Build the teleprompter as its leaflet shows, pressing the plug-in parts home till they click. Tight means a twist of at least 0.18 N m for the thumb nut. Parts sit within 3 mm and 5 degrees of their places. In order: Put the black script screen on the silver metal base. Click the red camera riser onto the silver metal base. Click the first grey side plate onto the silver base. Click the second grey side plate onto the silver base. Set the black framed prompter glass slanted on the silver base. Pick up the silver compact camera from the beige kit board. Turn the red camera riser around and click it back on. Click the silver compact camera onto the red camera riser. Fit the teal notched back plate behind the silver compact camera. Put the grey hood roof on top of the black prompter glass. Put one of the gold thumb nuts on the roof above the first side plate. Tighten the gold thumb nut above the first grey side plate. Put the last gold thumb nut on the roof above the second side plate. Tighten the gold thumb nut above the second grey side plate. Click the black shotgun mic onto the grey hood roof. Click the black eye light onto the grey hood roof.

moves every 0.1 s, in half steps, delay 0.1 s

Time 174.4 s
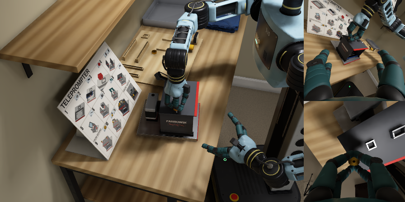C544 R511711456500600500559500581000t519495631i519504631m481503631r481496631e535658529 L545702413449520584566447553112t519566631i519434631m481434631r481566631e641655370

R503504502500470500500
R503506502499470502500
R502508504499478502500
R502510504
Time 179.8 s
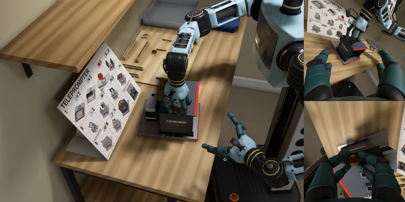C544 R511715456499600500407499538014t518485631i519515631m481515631r481484631e537666528 L545702413449520584566447553112t519566631i519434631m481434631r481566631e641655370

R500500503500372500500e497486500
R500498503500372500500
R503498502500372500500
R503498502500374500500
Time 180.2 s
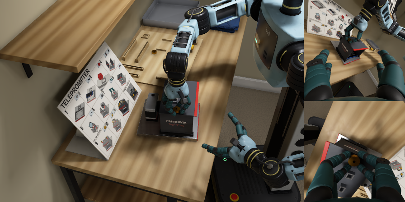C544 R511715456499600500408499461014t518485631i519515631m481515631r481485631e536664528 L545702413449520584566447553112t519566631i519434631m481434631r481566631e641655370

R503498502500374500500
R500498503500374500500e498486499
R500500503500372500500
R500500503500372500500
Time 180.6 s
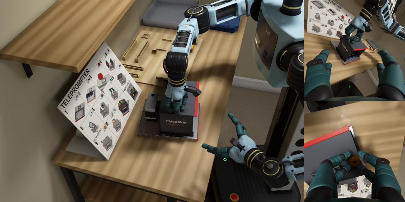C544 R511715456499600500461499408014t518485631i519515631m481515631r481485631e536663529 L545702413449520584566447553112t519566631i519434631m481434631r481566631e641655370

R503500502500372500500
R502498501502374501500
R502498501502374501500
R502498501500372500500e501492496
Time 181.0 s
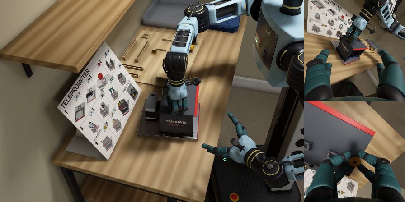C544 R511715456500600499538500407014t518485631i519515631m481515631r481485631e536662529 L545702413449520584566447553112t519566631i519434631m481434631r481566631e641655370

R503498502500372500500
R503498502500372500500
R503500502500374500500
R503500502500374500500e500490497
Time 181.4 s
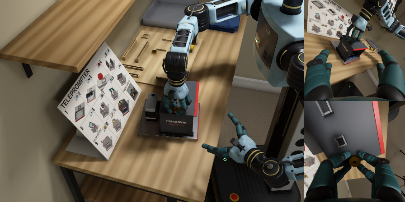C544 R511715456500600500592500461014t518485631i519515631m481515631r481485631e536661529 L545702413449520584566447553112t519566631i519434631m481434631r481566631e641655370

R503498502500372500500
R500498503499372502500
R500498503499372502500
R500498503499374502500
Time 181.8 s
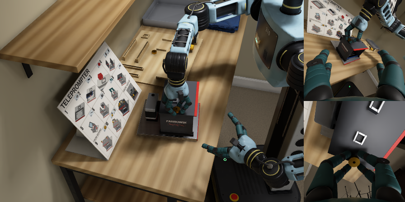C544 R511715456500600500593500538014t518485631i519515631m481515631r481485631e536659528 L545702413449520584566447553112t519566631i519434631m481434631r481566631e641655370

R503498502500380500500
R503498502500416500500
hold
hold
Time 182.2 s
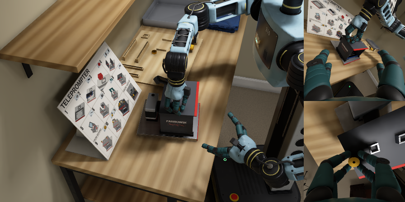C544 R511715456500600500546500589014t518485631i519515631m481515631r481485631e536659528 L545702413449520584566447553112t519566631i519434631m481434631r481566631e641655370

hold
hold
R502498501t500505500i500495500m500496500r500505500
R502496501
Rt500505500i500495500r500505500
